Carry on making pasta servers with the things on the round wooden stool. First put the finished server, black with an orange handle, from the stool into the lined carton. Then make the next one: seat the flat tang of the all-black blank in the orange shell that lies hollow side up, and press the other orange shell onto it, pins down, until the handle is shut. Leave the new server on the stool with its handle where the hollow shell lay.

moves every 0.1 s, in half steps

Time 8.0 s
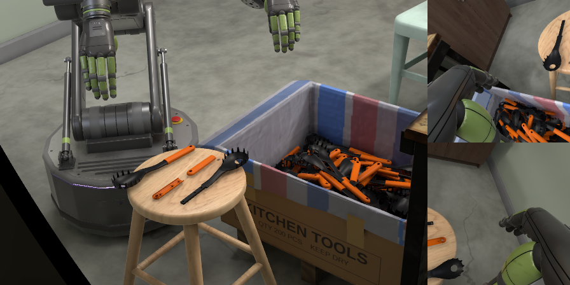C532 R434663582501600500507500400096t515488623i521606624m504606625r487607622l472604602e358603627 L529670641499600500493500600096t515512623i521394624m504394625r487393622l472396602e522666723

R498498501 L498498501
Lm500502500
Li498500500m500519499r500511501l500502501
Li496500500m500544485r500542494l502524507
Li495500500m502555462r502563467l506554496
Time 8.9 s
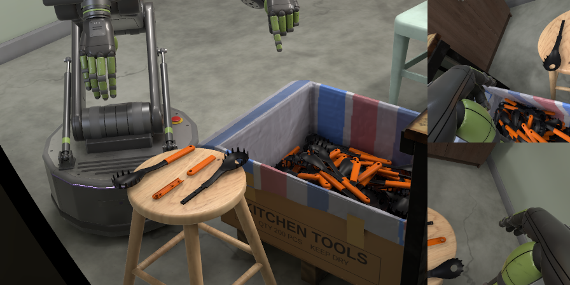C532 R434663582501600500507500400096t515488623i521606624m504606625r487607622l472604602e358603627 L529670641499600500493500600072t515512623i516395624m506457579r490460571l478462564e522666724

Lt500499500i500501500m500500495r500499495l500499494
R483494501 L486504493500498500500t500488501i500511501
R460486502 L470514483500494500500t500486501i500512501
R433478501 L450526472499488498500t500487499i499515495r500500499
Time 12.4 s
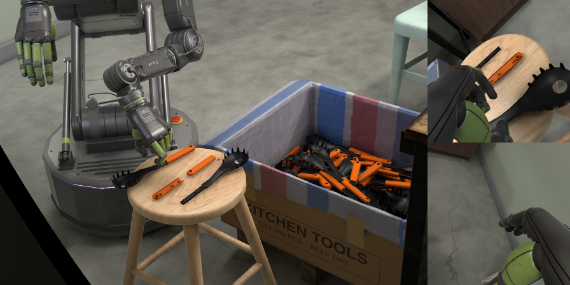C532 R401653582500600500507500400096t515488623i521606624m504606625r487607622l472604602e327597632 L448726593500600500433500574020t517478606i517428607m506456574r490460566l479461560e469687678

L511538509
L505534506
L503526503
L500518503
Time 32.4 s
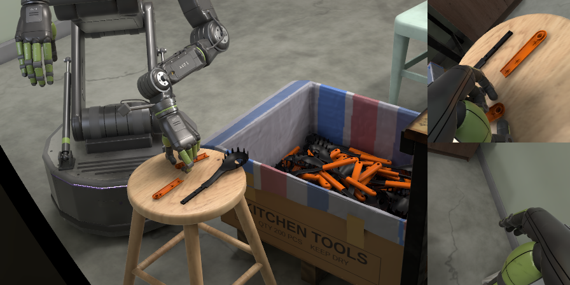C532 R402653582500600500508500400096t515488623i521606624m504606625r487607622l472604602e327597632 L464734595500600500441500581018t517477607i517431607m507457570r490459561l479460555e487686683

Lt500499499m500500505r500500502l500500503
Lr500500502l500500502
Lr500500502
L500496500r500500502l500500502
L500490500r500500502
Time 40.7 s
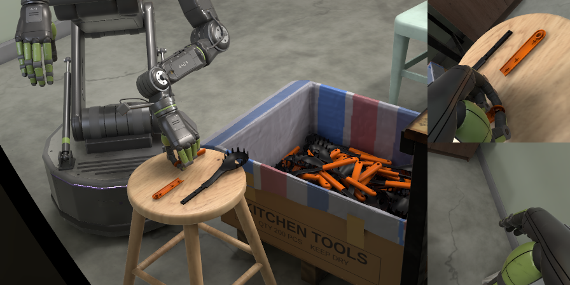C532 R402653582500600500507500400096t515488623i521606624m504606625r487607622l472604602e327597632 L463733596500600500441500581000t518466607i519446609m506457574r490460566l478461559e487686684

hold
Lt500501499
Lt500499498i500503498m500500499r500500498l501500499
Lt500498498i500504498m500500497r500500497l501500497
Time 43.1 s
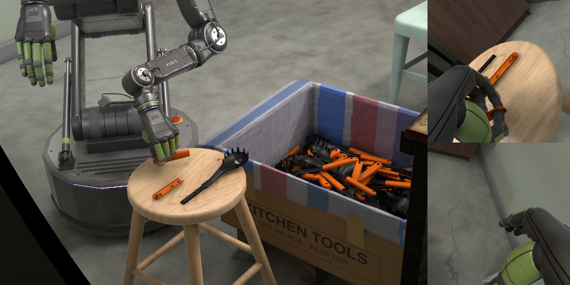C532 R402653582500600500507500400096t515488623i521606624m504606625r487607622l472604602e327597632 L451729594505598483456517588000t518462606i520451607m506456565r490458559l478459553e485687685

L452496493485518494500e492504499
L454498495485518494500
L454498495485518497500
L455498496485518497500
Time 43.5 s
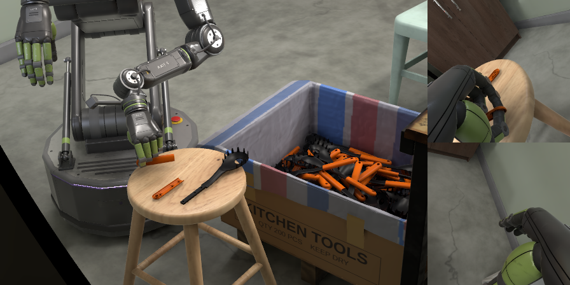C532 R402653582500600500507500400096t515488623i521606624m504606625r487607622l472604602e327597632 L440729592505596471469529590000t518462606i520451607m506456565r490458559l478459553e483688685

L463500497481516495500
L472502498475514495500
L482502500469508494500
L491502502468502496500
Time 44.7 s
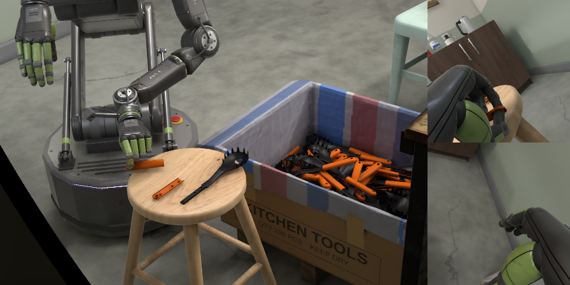C532 R402653582500600500507500400096t515488623i521606624m504606625r487607622l472604602e327597632 L434730591508577437479563574000t518462606i520451607m506456565r490458559l478459553e479691692

L498500501493500498500
L500498500490500498500
L500500500492500499500
L500500503492500499500
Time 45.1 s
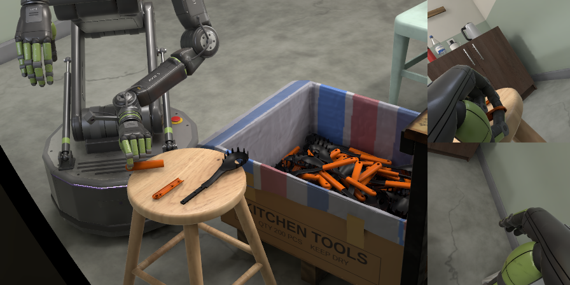C532 R402653582500600500507500400096t515488623i521606624m504606625r487607622l472604602e327597632 L434730590509573432480568570000t518462606i520451607m506456565r490458559l478459553e479691692

L500500503492500499500
L498498501493500498500
L500498500493500498500
L500500500492500499500
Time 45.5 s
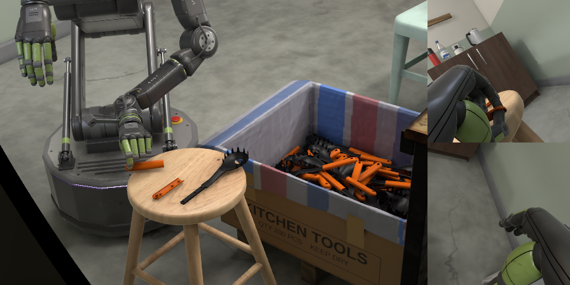C532 R402653582500600500508500400096t515488623i521606624m504606625r487607622l472604602e327597632 L434730590510569428480572566000t518462606i520451607m506456565r490458559l478459553e478691692

L498500501492500499500
L500498503490500498500
L501498502490500498500
L500500500493500498500
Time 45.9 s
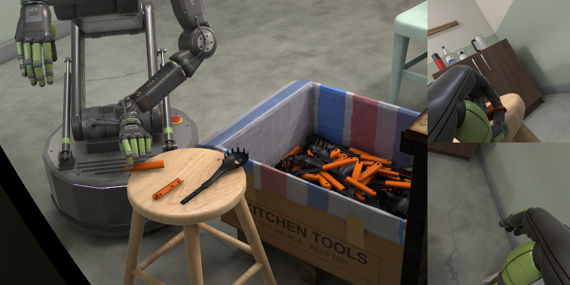C532 R402653582500600500507500400096t515488623i521606624m504606625r487607622l472604602e327597632 L434730590511564424481577561000t518462606i520451607m506456565r490458559l478459553e477691692

L500500500493500498500
L501500502492500499500
L501500502492500499500
L498500501492500499500
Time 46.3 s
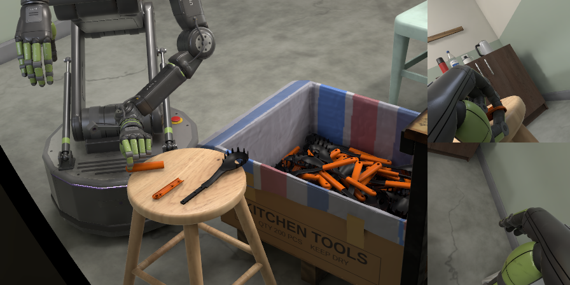C532 R402653582500600500507500400096t515488623i521606624m504606625r487607622l472604602e327597632 L434730590511559420482580557000t518462606i520451607m506456565r490458559l478459553e476691691

L498500501493500498500
L501500502492500496500
L501500502490500498500
L500500500492500499500t502496498
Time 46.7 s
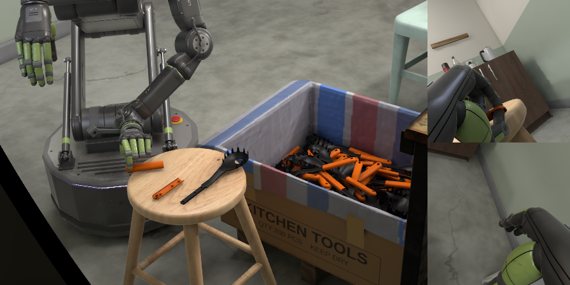C532 R401653582500600500507500400096t515488623i521606624m504606625r487607622l472604602e327597632 L434730590512553416483584551000t518462606i520451607m506456565r490458559l478459553e475691690

L502500499493500498500t502495498i501504498m500500499r500499499
L503502500493500498500t502494497i501505497r500499498l500500499
Lt501493497i501506497m500500498
Lt501493496i501507495r500499498l500500499
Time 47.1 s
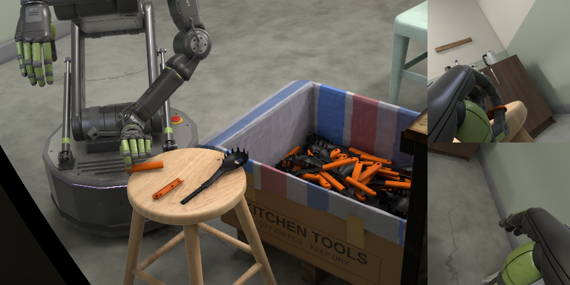C532 R401653582500600500507500400096t515488623i521606624m504606625r487607622l472604602e327597632 L434730590512550414484586548000t519461606i521451608m506456564r490457557l478459552e474691689

L502500499t501492496i501508495
Lt500493496m500499499
hold
Lt499499499i500500498m500500502r500501502l501500501
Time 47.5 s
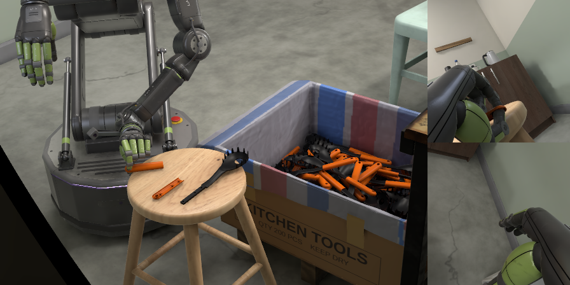C532 R401653582500600500507500400096t515488623i521606624m504606625r487607622l472604602e327597632 L434730590513550414484586548000t518461606i519451607m506455562r490457556l478459551e473691689

L503502500t499509501i498486500m500502507r500501503l501502503
L503504500t498516501i497477501m500501506r500502508l501502507
Lt498518502i497477501m500501508r500502507
L503504500t498518503i499488500
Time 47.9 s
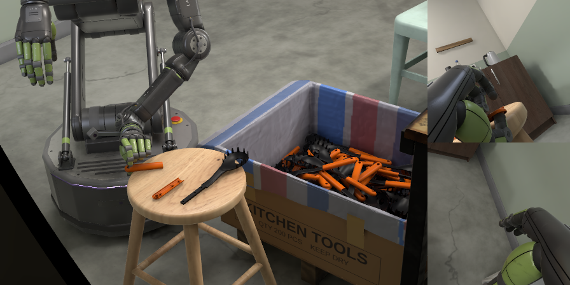C532 R401653582500600500508500400096t515488623i521606624m504606625r487607622l472604602e327597632 L434730590513550414484586548012t518469604i517428608m506457571r490459564l479461558e473691689

Lt498518503m500500505l500500502
Lt498519503r500500502
Lt498520502
Lt498521501
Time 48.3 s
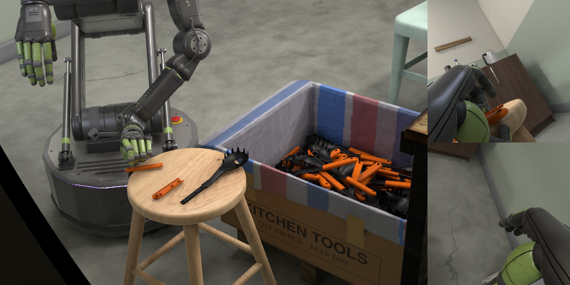C532 R402653582500600500508500400096t515488623i521606624m504606625r487607622l472604602e327597632 L435732590513551415484586549031t516487608i517426607m506456574r490460566l479461559e473691689

L500500500t500501499
L498500504t501493498
L497500505t501491498
L498500504
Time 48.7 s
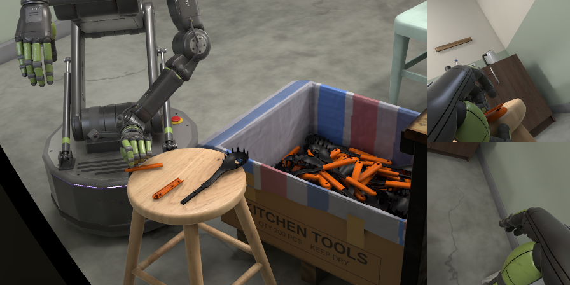C532 R402653582500600500507500400096t515488623i521606624m504606625r487607622l472604602e327597632 L434732591513550414484586548025t516481606i517426607m506456575r490460566l479461559e473691689

L500500503
L500500503
hold
hold
hold
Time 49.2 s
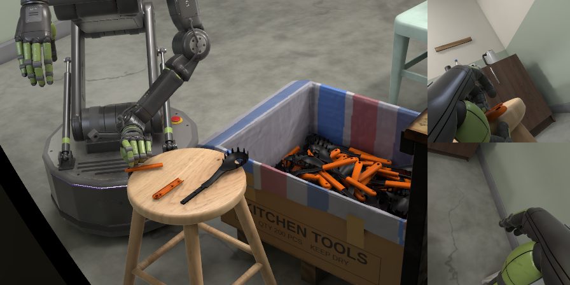C532 R401653582500600500507500400096t515488623i521606624m504606625r487607622l472604602e327597632 L434732591513550414484586548024t516480606i517426607m506456575r490460566l479461559e473692689

L493498511t500501500i500501500
L487496519t500498500i500504499m500500498r500500499l500500499
L482492523t500501500i500501500m500500499r499500500l501500500
L483484520504498502500t500497499i500503499m500500499r500500499l500500499
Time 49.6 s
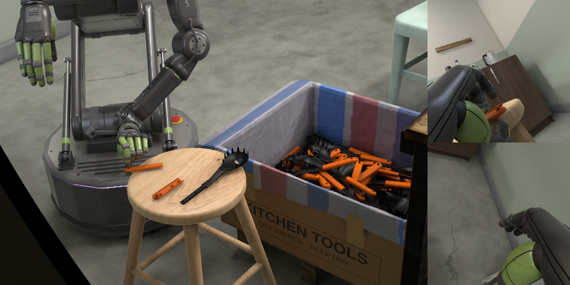C532 R401653582500600500507500400096t515488623i521606624m504606625r487607622l472604602e327597632 L431731595513551415484586549022t517480606i517429607m506456573r490460566l479461559e473692692

L491460511515498503500t500501500i500500501m500500501r500500501l500500501
L500438503527500504500t500497500i500503500m500500499r500500499l500500499
L513432497531498506500t500500501i500499501m500500501r500500501l500500501e540496516
L525440492531496506500t500497500i500503499m500500499r500500499l501500500
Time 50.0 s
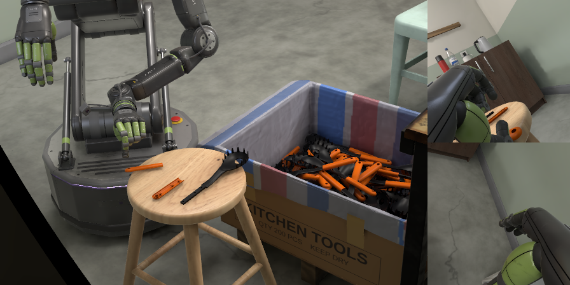C532 R402653582500600500508500400096t515488623i521606624m504606625r487607622l472604602e327597632 L432720596512567427480574565020t516478606i517430607m506456574r490460566l478461559e479692696

L535462489529490507500t501499500i500499500m500500501r500500501
L542484488526482507500
L551496489526478507500
L558498485526478507500t500501500
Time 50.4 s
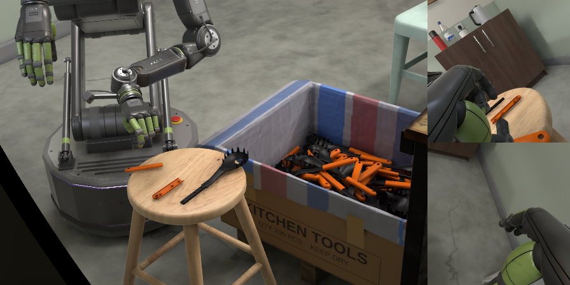C532 R402653582500600500507500400096t515488623i521606624m504606625r487607622l472604602e327597632 L443717593516582445467557575019t517477606i517430607m506456574r490460566l479461559e480692695

L561500485525478508500
L562500487525478511500e506492476
L564500486525478511500e509490474
L565500484525478511500e505488472
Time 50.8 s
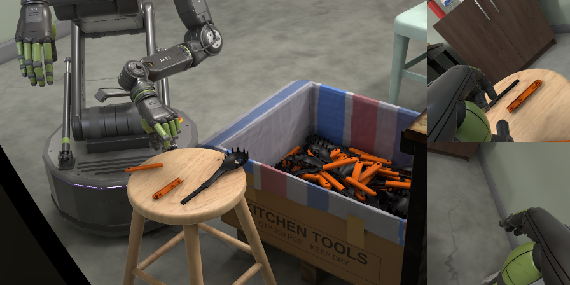C532 R402653582500600500507500400096t515488623i521606624m504606625r487607622l472604602e327597632 L457718591517592464451539578020t517477606i517430607m506456574r490460566l479461559e482690691

L564500486523478512500e502488472
L562500487523478515500e503488469
L564500486523478515500e506486466
L564500486523478515500
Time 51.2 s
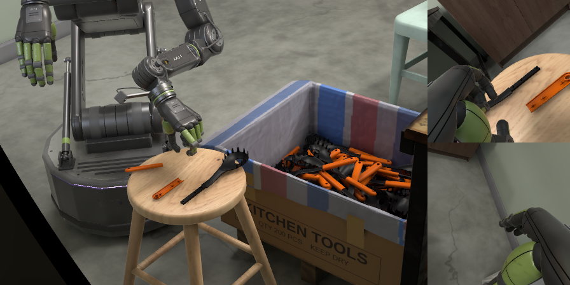C532 R402653582500600500508500400096t515488623i521606624m504606625r487607622l472604602e327597632 L470719588511598484435519574020t517477606i517430607m506456574r490460566l479461559e483687684

L562500487521478516500
L559502487520478515500
L557504486516482513500
L551508486511488509500
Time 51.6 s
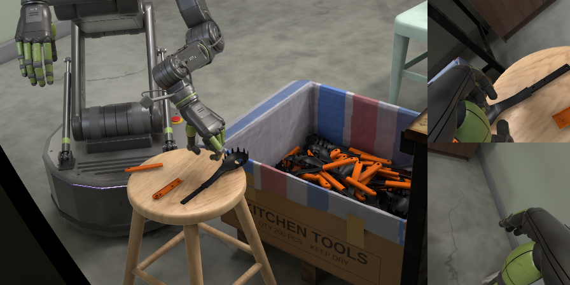C532 R402653582500600500507500400096t515488623i521606624m504606625r487607622l472604602e327597632 L483721585501600499424502565020t517477606i517430607m506456574r490460566l479461559e484683677

L544514487
L534516490501498502500
L519508495
hold
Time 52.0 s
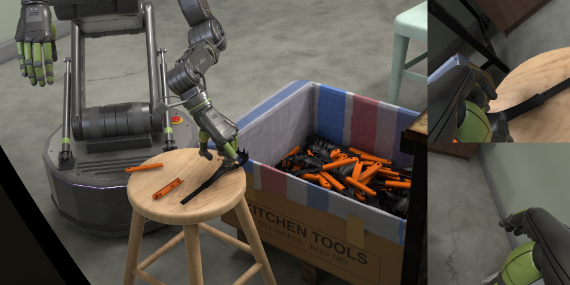C532 R402653582500600500507500400096t515488623i521606624m504606625r487607622l472604602e327597632 L489724583499600500423499564020t517477606i517430607m506456574r490460566l479461559e485682675

hold
hold
L496516498499504498500
L493532495
L493536495500502500500
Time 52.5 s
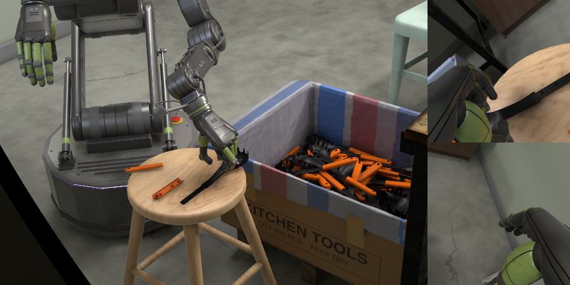C532 R402653582500600500507500400096t515488623i521606624m504606625r487607622l472604602e327597632 L488728582500600500424500565020t517477606i517430607m506456574r490460566l479461559e484682675

L497528497500502500500
L500520500
L500516503
hold
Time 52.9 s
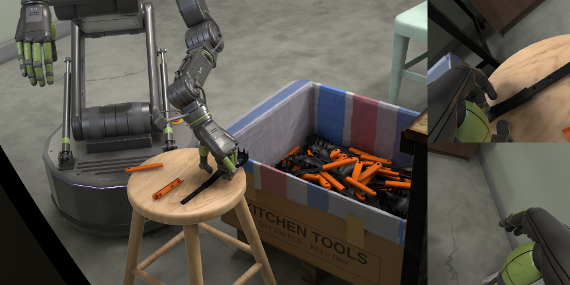C532 R402653582500600500507500400096t515488623i521606624m504606625r487607622l472604602e327597632 L488733582500600500424500566020t517477606i517430607m506456574r490460566l479461559e483682675

hold
hold
L500498500
Lt500495500i500504500
hold
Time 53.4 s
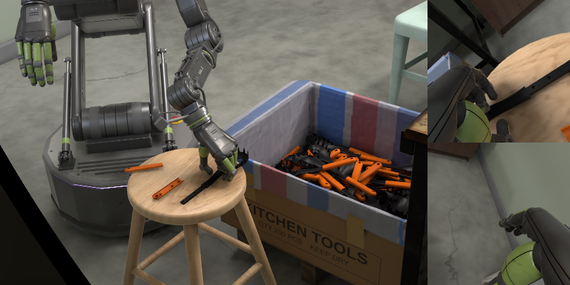C532 R402653582500600500507500400096t515488623i521606624m504606625r487607622l472604602e327597632 L488734582500600500424500566016t517475606i517431607m506456574r490460566l479461559e483682675

L498496501i500504500
Lt500498500i500504500
Lt500498500i500504500
L500498503i500505500
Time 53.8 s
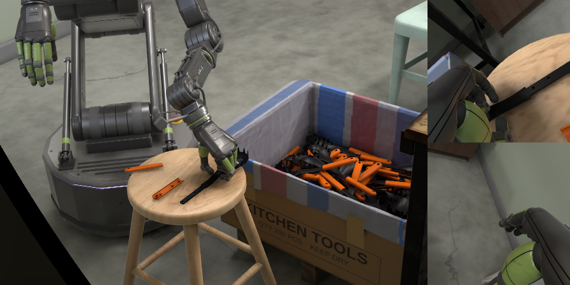C532 R402653582500600500507500400096t515488623i521606624m504606625r487607622l472604602e327597632 L488733582500600500424500566012t517472606i517435608m506456574r490460566l479461559e483682675

Lt500501500i500501500r500500499
Lt500498498i500503498m500500498r500500497l500500498
Lt501496498i501504498m500500497
Lm500500497r500500497l500500497
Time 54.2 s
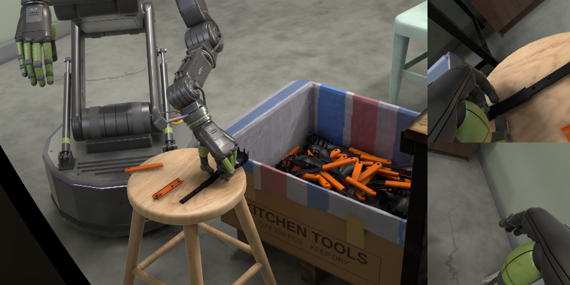C532 R402653582500600500507500400096t515488623i521606624m504606625r487607622l472604602e327597632 L488733582500600500424500566010t518471606i518436607m506456572r490460564l479461557e483683675

Lt500495499i501505498m500500497r500500497
Li501506498m500500497r500500497l501499498
Lm500500497r500500497l501499498
Lm500500497r500500497l500499498
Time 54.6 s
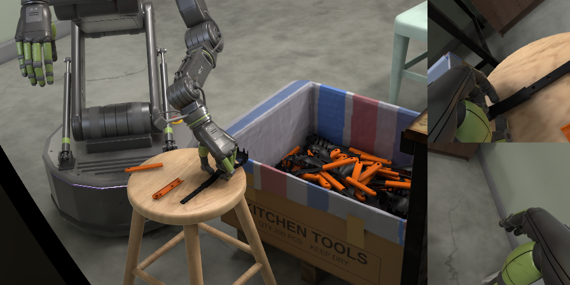C532 R402653582500600500507500400096t515488623i521606624m504606625r487607622l472604602e327597632 L488733582500600500424500566010t518471606i518436608m506456568r490460560l479460555e483683675

hold
Lm500500497r500499497l500500498
L500492500
L498482501m500500497l500499498
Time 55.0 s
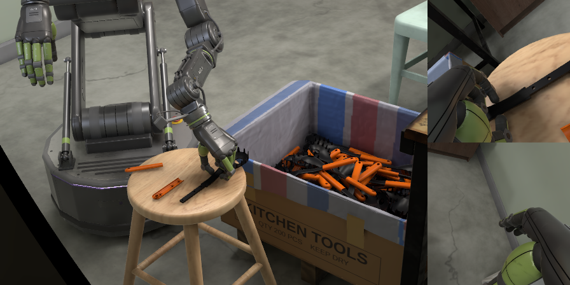C532 R402653582500600500507500400096t515488623i521606624m504606625r487607622l472604602e327597632 L488732582500600500424500566010t517471606i518436608m507456565r490459557l479460552e483682675

L494470505
L485466513m500499498r499499499
L469478526502502499500e503508513
L457492536503502497500
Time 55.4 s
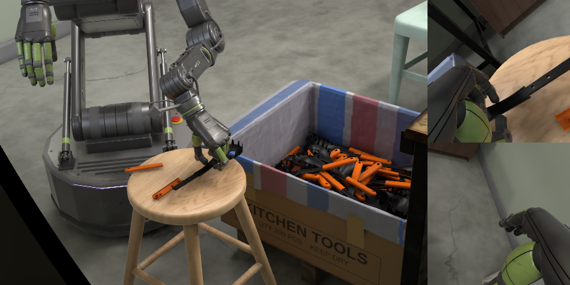C532 R402653582500600500508500400096t515488623i521606624m504606625r487607622l472604602e327597632 L483728586501600501425500566010t517471606i518436608m506455563r490458556l478459551e484683677

L462502532503502497500r500498499
L474506522
L486506512
hold
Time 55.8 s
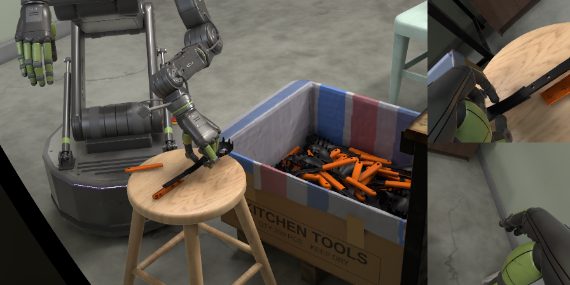C532 R402653582500600500507500400096t515488623i521606624m504606625r487607622l472604602e327597632 L478729590502600501425500567010t517471606i518436608m506455563r490457556l478458551e482686680

hold
hold
L488502502502498499500
L478508505502496499500
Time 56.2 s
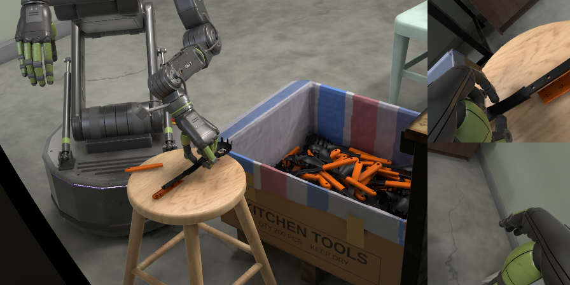C532 R402653582500600500507500400096t515488623i521606624m504606625r487607622l472604602e327597632 L476729590502600502425500566010t517471606i518436608m506455563r490457556l478458551e481686680

L478510505
L485510504499498498500
L494508502
L496506501
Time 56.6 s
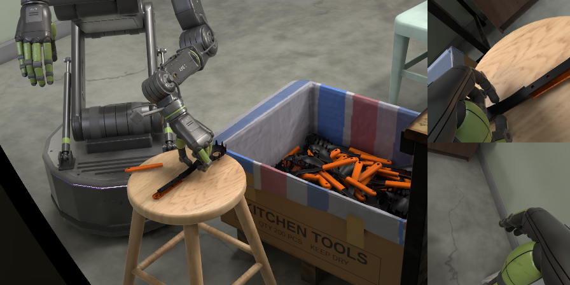C532 R402653582500600500508500400096t515488623i521606624m504606625r487607622l472604602e327597632 L474732591503600502424501565010t517471606i518436608m506455563r490457556l478458551e479687680

L498504501
L500504500
hold
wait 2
Lt500498499i500503499
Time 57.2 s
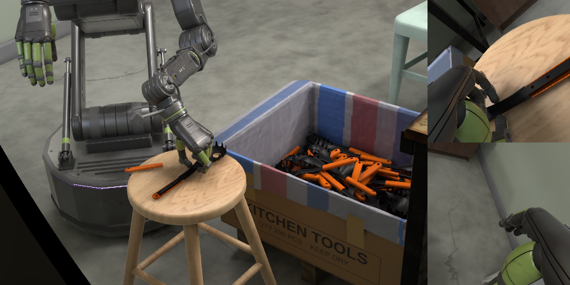C532 R402653582500600500508500400096t515488623i521606624m504606625r487607622l472604602e327597632 L474733591503600502424501565010t517471606i518436608m506455563r490457556l478458551e478687680

Lt501500500i500501500
Lt500502500i500498500
Lt499505500i500496499
Lt499506501i500496499
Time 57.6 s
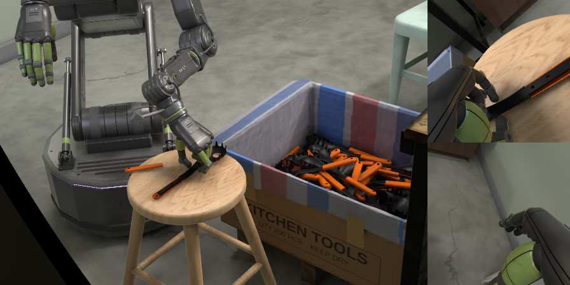C532 R402653582500600500507500400096t515488623i521606624m504606625r487607622l472604602e327597632 L474733591503600502424501565013t517473606i518434608m506455563r490457556l478458551e478687680

Lt499503500i499496500m500500501
Lt500501500m500501505r500501502l500501504
Lm500501506r500502506l500501503
Lm500500506r500502504l501503504
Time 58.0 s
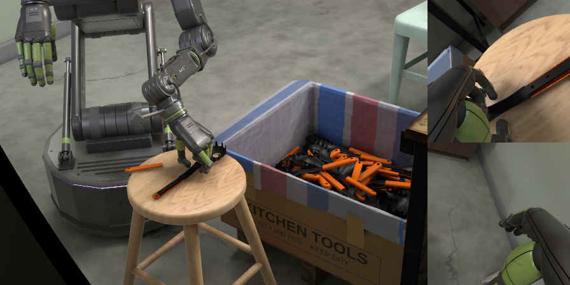C532 R402653582500600500507500400096t515488623i521606624m504606625r487607622l472604602e327597632 L474733591503600502424501565018t517476607i517430608m506456567r490458558l478459554e478687680

Lm500500506r500502506l501502503
L500494503m500500505r500501505l501501503
L500488503
L500484500m500500502l500500502
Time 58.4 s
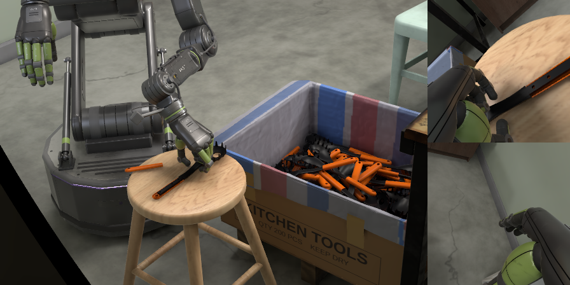C532 R402653582500600500508500400096t515488623i521606624m504606625r487607622l472604602e327597632 L474732591503600502424501565018t517476606i517430608m506456573r490460565l479461558e479687680

L500480500r500500501
L498482501r500500501
Ll500500501
hold
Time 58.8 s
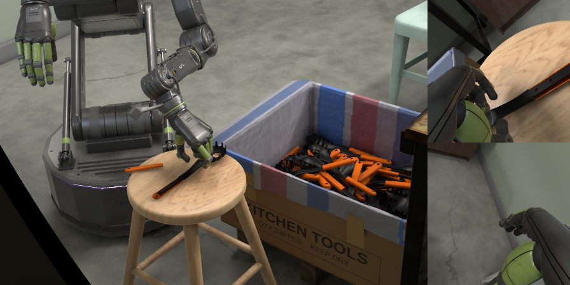C532 R402653582500600500507500400096t515488623i521606624m504606625r487607622l472604602e327597632 L474729591503600502424501565018t517476606i517430608m506456574r490460566l478461559e479686680

hold
L491498489t501495500i501505500
L481498477e495486473
L474498472498500501500i501505500e500480466
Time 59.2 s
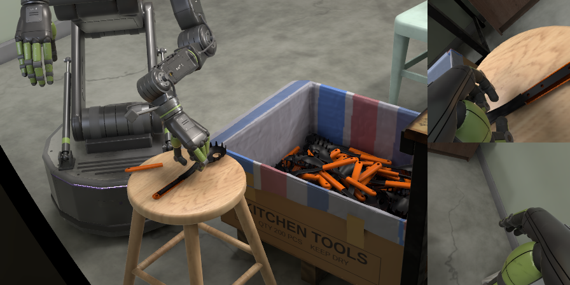C532 R402653582500600500507500400096t515488623i521606624m504606625r487607622l472604602e327597632 L471729588503600502424501565012t518472607i518434608m506456574r490460566l478461559e478685677

L477496472t500498500i500505500e494482468
L476496471500502503500i500505500
L476496471t500498500i500505500
L474498472498502501500t500497500i501505500
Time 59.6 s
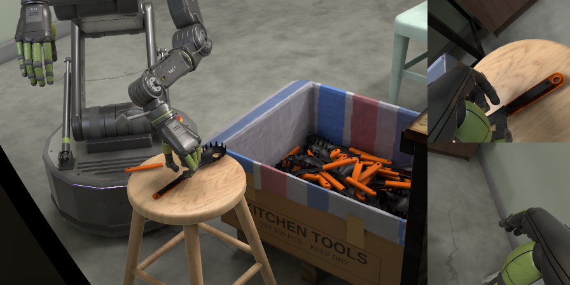C532 R402653582500600500507500400096t515488623i521606624m504606625r487607622l472604602e327597632 L465729581501600501424500565007t518470607i518440608m507456574r490460566l478461559e475682670

L475498474t500496500i501505500
L474496472498500501500t500496500i501505500
L477498472497500503500t500496500i500505500
L482506479t500497500i500505500
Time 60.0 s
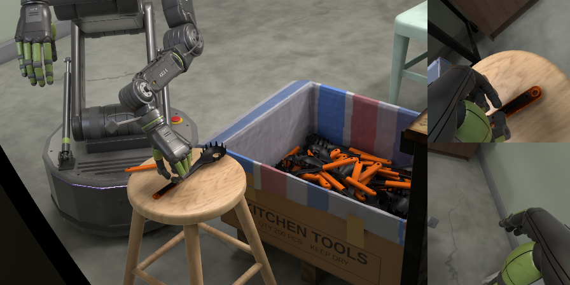C532 R402653582500600500508500400096t515488623i521606624m504606625r487607622l472604602e327597632 L460729575500600500425500566000t518465607i519446608m507456574r490460566l478461559e470679665

L487512488t500497500i500504500
L493512495t500497500
L499510498t500496500
L501508502t500495500
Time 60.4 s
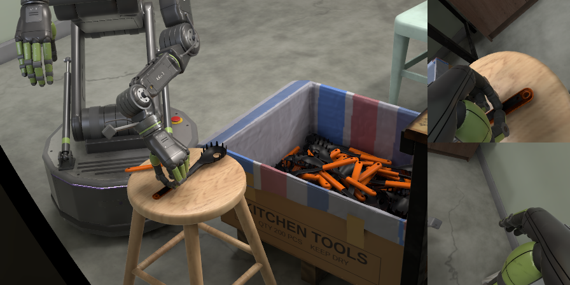C532 R402653582500600500508500400096t515488623i521606624m504606625r487607622l472604602e327597632 L459732574500600500425500566000t517463607i519449607m507456574r490460566l478461559e467678663

L500510503t501490494i502509495m500500499r500500499l501499499
L500514503t503481486i504517487m500500497r500500497l501499498
L503516503t505475478i506522481l501499497
L502520506t504475480i505521482m500500497r500500497
